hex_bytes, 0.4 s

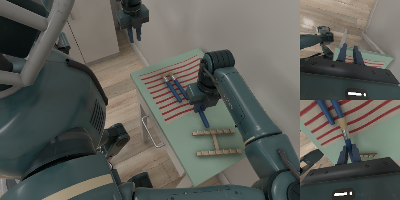R 164 528 313, 1 100 0, 97 -1 23, 15. L -65 482 618, 1 100 1, 90 -1 43, 21. Base. Camera 705, -1 84 55, 100 1 0

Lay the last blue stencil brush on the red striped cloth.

CBB52A8338077FE62BE9F800800800800800800D03800800800
